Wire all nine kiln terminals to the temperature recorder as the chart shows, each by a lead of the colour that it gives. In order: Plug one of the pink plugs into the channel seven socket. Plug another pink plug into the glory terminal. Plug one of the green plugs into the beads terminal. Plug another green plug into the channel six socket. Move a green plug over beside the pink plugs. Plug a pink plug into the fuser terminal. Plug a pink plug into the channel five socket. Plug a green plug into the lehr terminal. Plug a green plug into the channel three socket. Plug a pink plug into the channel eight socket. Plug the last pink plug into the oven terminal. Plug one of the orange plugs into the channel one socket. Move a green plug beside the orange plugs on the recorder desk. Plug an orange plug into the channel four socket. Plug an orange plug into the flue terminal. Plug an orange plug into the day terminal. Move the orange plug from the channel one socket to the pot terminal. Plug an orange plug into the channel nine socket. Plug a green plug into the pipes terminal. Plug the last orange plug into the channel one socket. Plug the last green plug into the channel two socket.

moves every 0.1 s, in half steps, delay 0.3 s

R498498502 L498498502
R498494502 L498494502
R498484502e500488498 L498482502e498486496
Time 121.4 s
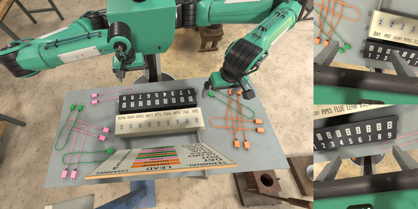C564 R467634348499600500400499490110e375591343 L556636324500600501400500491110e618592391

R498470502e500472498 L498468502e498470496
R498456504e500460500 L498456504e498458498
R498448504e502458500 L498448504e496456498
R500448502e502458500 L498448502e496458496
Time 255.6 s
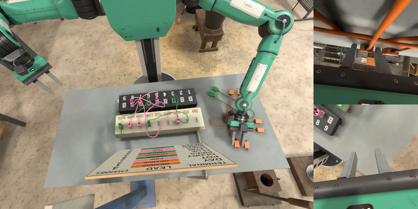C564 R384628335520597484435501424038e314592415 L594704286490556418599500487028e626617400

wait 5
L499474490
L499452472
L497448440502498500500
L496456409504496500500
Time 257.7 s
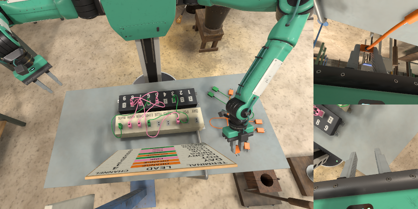C564 R384628336520597484435501424038e314592415 L580679278516580442596501528024e608577372

L472496588530460519500e515522513
L470500584528460521500e509512509
L469500580526462522500e509504511
L467500577526462524500
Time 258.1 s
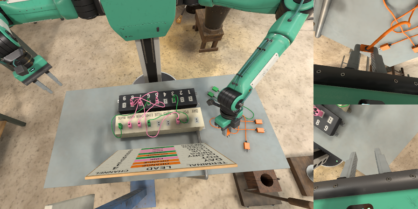C564 R384628335520597484435501424038e314592415 L573678298520593468584501555024e614582378

L465498575524460526500
L465500575522460528500
L463500573519460530500
L461498571517460532500e525514536
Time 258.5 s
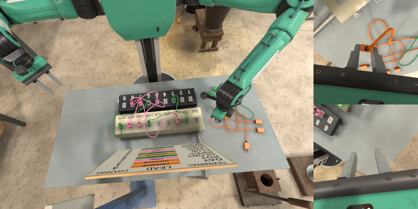C564 R384628335520597484435501424038e314592415 L566677314509599492564501577024e617583381

L460500569513462531500
L458502568511462533500
L456504568509462535500
L454506568507462535500
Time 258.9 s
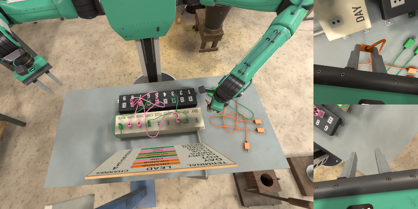C564 R384628335520597484435501424038e314592415 L557677330487599504537501593024e622586389

L454512566503462532500
L454520562501466530500e521522552
L465532549500478520500e510518527
L479538532501490510500e502514504
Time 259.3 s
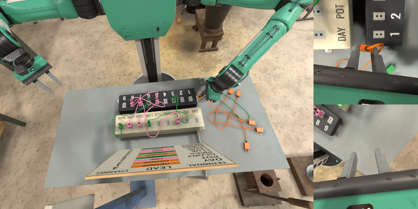C564 R384628335520597484435501424038e314592415 L547679344461592502508501600024e629592401

L489524515e498512496
Le498506496
hold
hold
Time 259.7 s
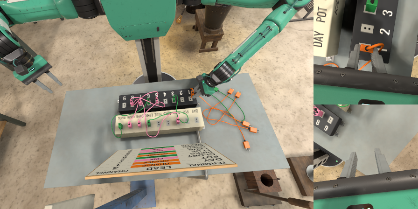C564 R384628335520597484435501424038e314592415 L541685353450587496493500600024e632596408

L498506502
L496512498502498500500
L498510498
L500508500
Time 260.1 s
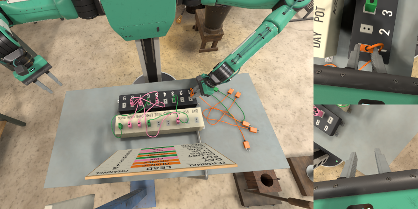C564 R384628335520597484435501424038e314592415 L540686354450586496493500600024e632596408

L500510502
L500512502
L500516502
L502520504
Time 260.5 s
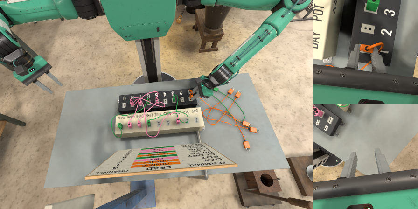C564 R384628335520597484435501424038e314592415 L540689353450586497492499600024e631597406

L502524502
L502526502
hold
hold
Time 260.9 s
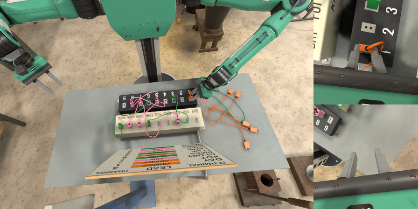C564 R384628335520597484435501424038e314592415 L539691353449586496493500600024e631599405

L502506504
L502498504
L502496504
hold
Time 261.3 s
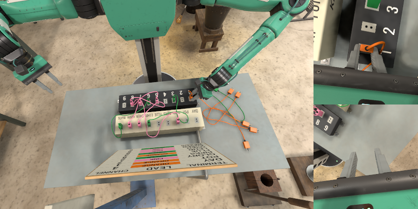C564 R384628335520597484435501424038e314592414 L539693353449586497492499600024e631599405

hold
hold
L500496504500500500514
hold
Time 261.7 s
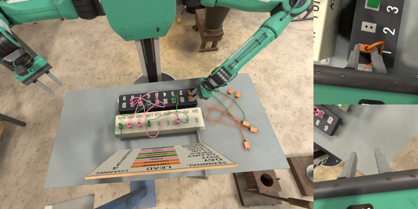C564 R384628335520597484435501424038e314592415 L539693353450586497492499600024e631599405

L502496502
hold
L502494500e498494496
L512474503500498498500e505486512
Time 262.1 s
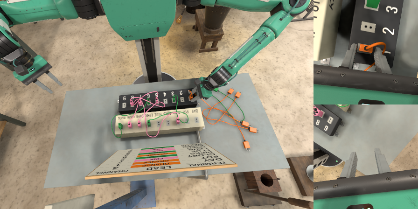C564 R384628335520597484435501424038e314592415 L540692353450586497492499600038e631599405

L524454504500492496500e513480533
L530448503501476488500e513476535
L530448503504460480500
L528454503506454476500
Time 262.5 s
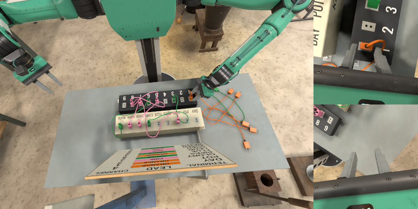C564 R384628335520597484435501424038e314592415 L541688353451587496491499600038e631598407

L526458502508452475500
L526462504512452477500
L525466508514454479500
L525470512516454479500
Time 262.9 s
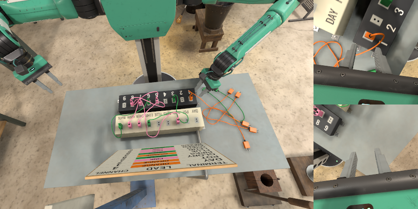C564 R384628335520597484435501424038e314592415 L548678353467594487462500592038e634593414

L527472514518452480500e494478477
L531478517520452482500e496478482
L532482519520454484500e497486488
L534488521521454486500e499490492
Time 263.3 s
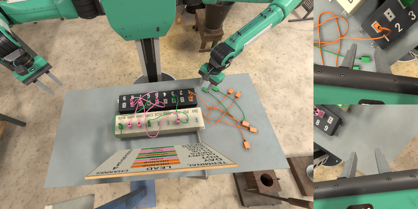C564 R384628335520597484435501424038e314592415 L554670355488599489431499572038e633590413

L534494523523452488500e497494492
L532498525525452490500e500494496
L530502525525454494500
L530508523524454496500
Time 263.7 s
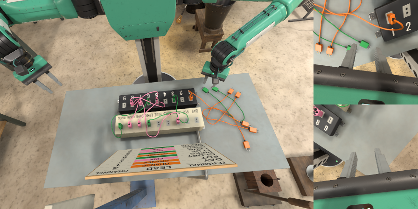C564 R384628335520597484435501424038e314591415 L561667359501600503409500542038e632586410

L528514523526454496500
L522518522526454500500
L516524520526454502500
L511530515526454504500
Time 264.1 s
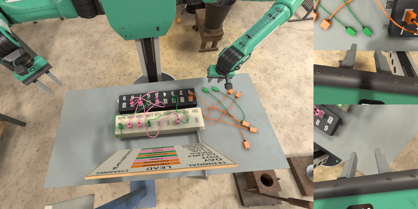C564 R384628335520597484435501424038e314591415 L568668364501597523400499507038e633586411

L503532512524454506500
L499536512523452508500
Re500502496 L495540512523452512500e500514498
L491544509521454514500
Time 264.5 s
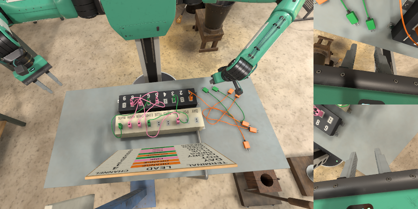C564 R384628335520597484435501424038e314591415 L571674368487591541404500471038e633590412

L489548507519456514500
L489554509511470511500
L491552507505484507500
L495530506
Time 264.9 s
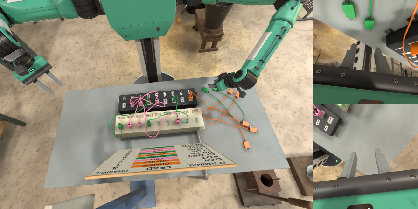C564 R384628335520597484435501424038e314592415 L569684370463580547421500438038e633593412

hold
hold
hold
L497516506
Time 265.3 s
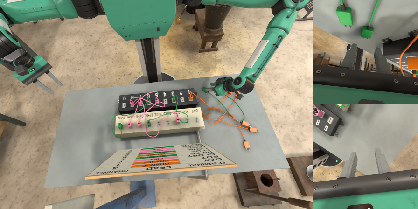C564 R384628335520597484435501424038e314592415 L568693371455576546429500430038e633598411

L495534508500502500500
L495540508e493526485
L495538508
L495532508
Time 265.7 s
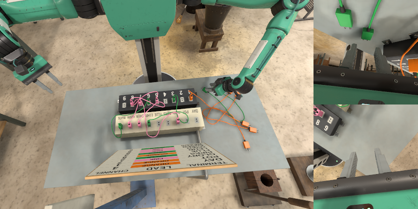C564 R384628335520597484435501424038e314592415 L567695371455577546428500430038e633598410

L498522504
L498514502
L498508502
hold
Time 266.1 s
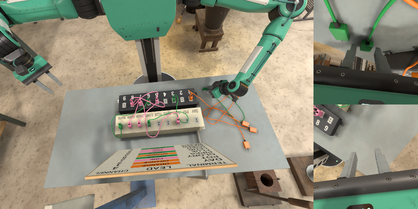C564 R384628335520597484435501424038e314592415 L566703373455576546428500431038e631603408

hold
L500502504500502500462
hold
L498500502498500500500
hold
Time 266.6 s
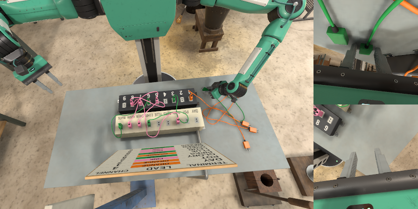C564 R384628335520597484435501424038e314592415 L566705372455577546428500431038e631604407

L500502502
hold
hold
L504476504500504498500
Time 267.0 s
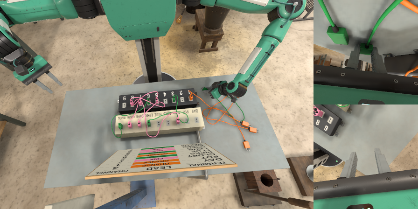C564 R384628335520597484435501424038e314592415 L566705373456577547427500431024e631604407

L513450507500512498500
L535434511500526500500
L557434517500538500500
L573448517500546500500e505474510
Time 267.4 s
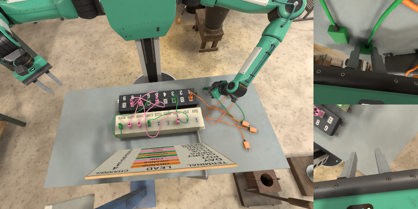C564 R384628335520597484435501424038e314592415 L567703373457577547427500432024e631603407

L583466516502550500500
L585478510502552498500
L584488506500552498500
L584494500500552498500
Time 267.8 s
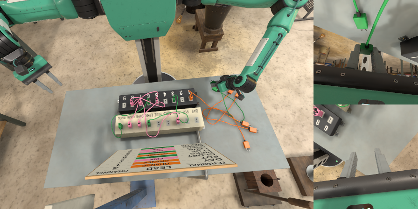C564 R384628335520597484435501424038e314592415 L578690376470577556412499453024e633597413

L583496493500552498500
L581498487500552498500
L580502481500552498500e495494484
L581506473500552498500e494492479
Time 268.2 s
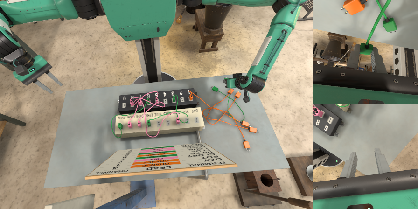C564 R384628335520597484435501424038e314592415 L596687377494577563400500491024e634596413

L579512467500552498500e492496475
L576526463500552498500
L570538462500548500500
L555552469500542500500e492530481
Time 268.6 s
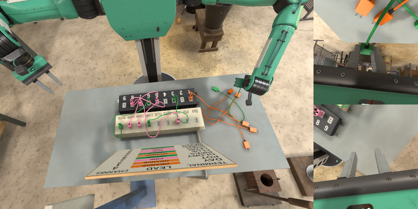C564 R384628335520597484435501424038e314592415 L614687372519577561405500530024e633595411

L536558477498532498500e492530481
L519552488498520500500
L507536495
L500518500
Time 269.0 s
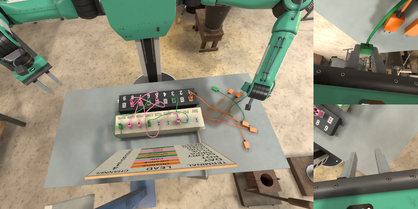C564 R384628335520597484435501424038e314592415 L629696364539576551421500561024e631598407

hold
L500498502
hold
L500500502500502500514
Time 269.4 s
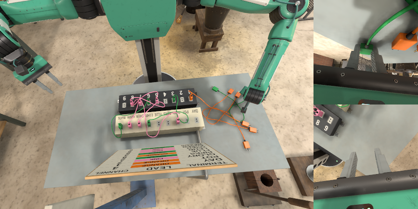C564 R384628335520597484435501424038e314592415 L632704362543577547426500568024e630601403

hold
L500498502
hold
L498494500
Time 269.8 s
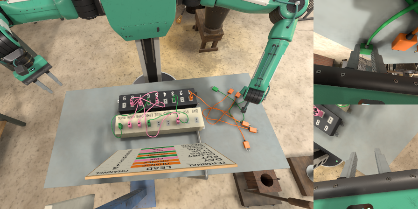C564 R384628335520597484435501424038e314592415 L632704362544577547427500568028e630601404

L489476489
L480454474500504498500
L476444456503520494500
L473444441507536491500
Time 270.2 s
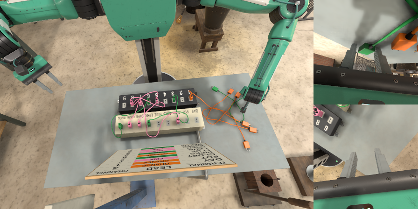C564 R384628335520597484435501424038e314592415 L632704362544577547427500568038e630601404

L474456433509544489500
L474470429509546487500e468486437
L478478432507548485500
L478482432505550484500
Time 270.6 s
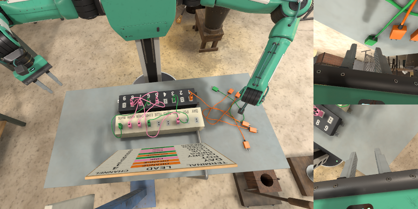C564 R384628335520597484435501424038e314592415 L627693353553574541438501578038e628598399

L478486434503548484500
Re500502496 L476486430501548486500e477510468
L474486427501550486500e477510468
L473490425499548484500e478514472
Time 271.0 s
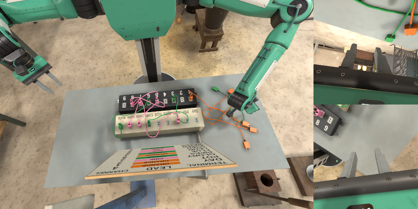C564 R384628335520597484435501424038e314591415 L621688337573565522471500596038e622596387

L475498421497544486500e480524476
L483514426497540488500e482532480
L501532448499526492500e489540491
L516540475498512496500e492538497
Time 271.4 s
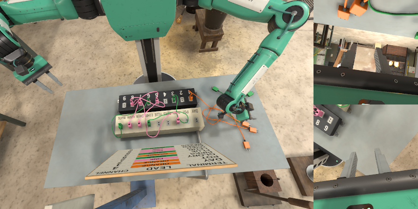C564 R384628335520597484435501424038e314592415 L616685319583556493508500600038e617597380

L514528495
L506510503
hold
hold
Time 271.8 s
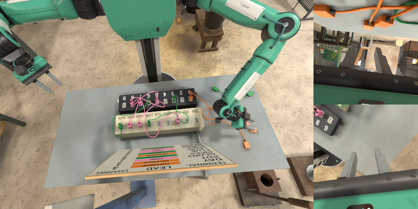C564 R384628335520597484435501424038e314592415 L615691307583550476528500596038e614605378

L510516495
L519532490500500502500
L521538490
L519536494
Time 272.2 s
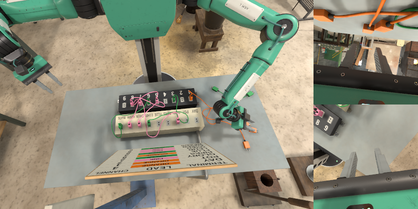C564 R384628335520597484435501424038e314592415 L615693308583550475528500596038e614606378

L516530499
L512520499
L506512501
L502506500
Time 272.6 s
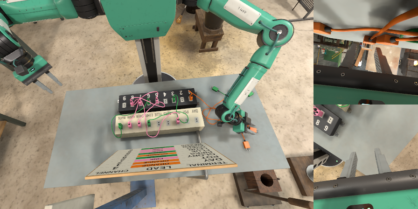C564 R384628335520597484435501424038e314592415 L619700305583550475528500596038e612610376

hold
hold
L502498502500500500462
hold
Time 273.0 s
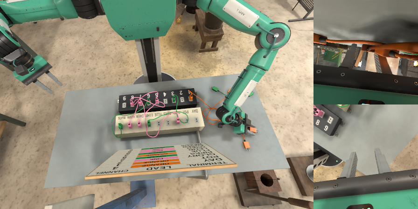C564 R384628335520597484435501424038e314592415 L621704305583550475528500596038e611612376

hold
hold
hold
hold
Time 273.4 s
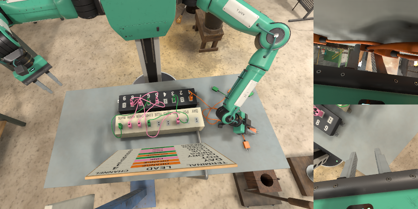C564 R384628335520597484435501424038e314592415 L621704305583550475529500596024e611612376

L500472502
L498440502500500502500e517462510
L495414506503498510500e528444521
L491400509507494517500e532440529
L481388512506494523500e535438539
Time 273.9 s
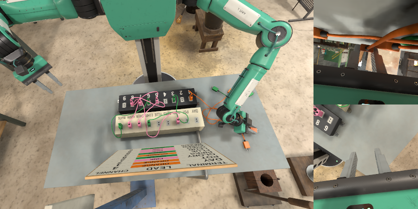C564 R384628335520597484435501424038e314592415 L621700305583551475529500596024e612611377

L470388515508494527500e531444539
Re500500496 L452396524509492531500e523452532
L433410530509490533500e514460523
L412428538509490535500e507470513
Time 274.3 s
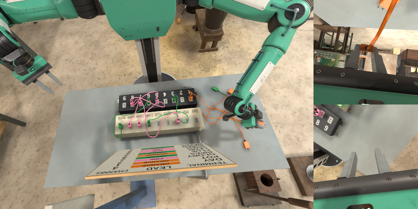C564 R384628335520597484435501424038e314592415 L618678306575563480526501597024e619598384

L398446543509492537500e502480504
L391462546507490539500e500488502
L387476548506490541500e498498498
L383484548508490541500e497502494
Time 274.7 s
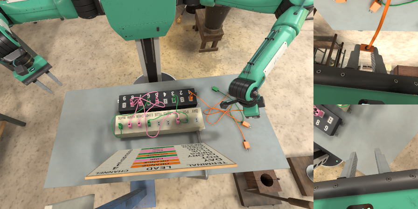C564 R384627335520597484435501424038e314592415 L601659313558581488519500598024e623588390

L381488547506490543500e495502491
L379494547506490543500e495508491
L379496547506490543500e497510492
L379500547504490543500e497516492
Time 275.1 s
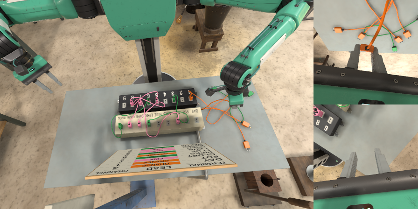C564 R384628335520597484435501424038e314592415 L576654323532595496512501599024e623587390

L379502547502492540500e493518487
L377506547502492540500e489522483
L377508547502490540500e488526481
L379516547501490538500e486530481
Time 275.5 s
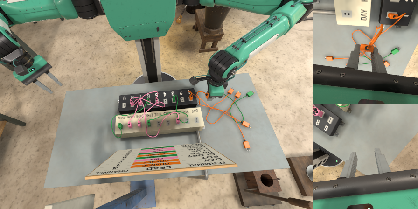C564 R384628335520597484435501424038e314592415 L549654333501600499504501600024e623588389

L381524545499492538500e482536476
L390542542499492536500
L402562537499492532500
L429578526499494528500
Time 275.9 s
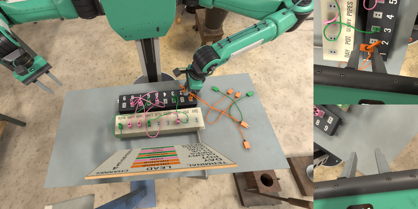C564 R384628335520597484435501424038e314592415 L523656343474597499498501600024e620593385

L456586516500496522500
L479578510499498514500
L493562505
L500534504500498502500
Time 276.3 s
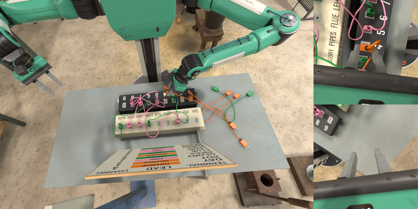C564 R384628335520597484435501424038e314592415 L504671349454589497493500600024e616606381

L500510502
hold
hold
hold
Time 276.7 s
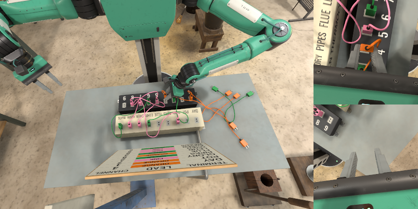C564 R384628335520597484435501424038e314592415 L502682350450586496492500600024e615615382

hold
L502518502500502502500e498500498
L502536500e496508498
L502530500e496514500
L502516502
L502508502
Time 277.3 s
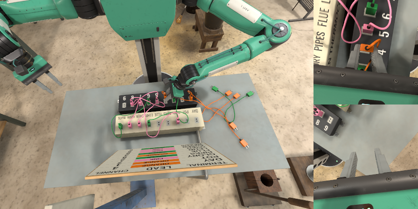C564 R384628335520597484435501424038e314592415 L502685350449586496492500600024e615615382

L500506504
L500508504
L500512502
L502518502
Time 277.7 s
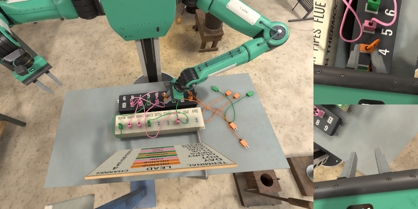C564 R384628335520597484435501424038e314592415 L502689350449586496493500600024e615617382

L502522502
L500526502
L500526502
L500522502
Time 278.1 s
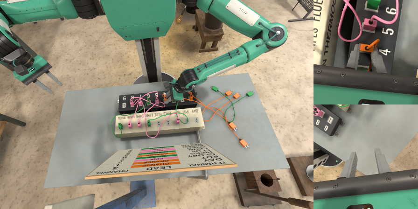C564 R384628335520597484435501424038e314592415 L502691350449586496493500600024e614618382

L502516502
L502508502
L502500502
L500498502
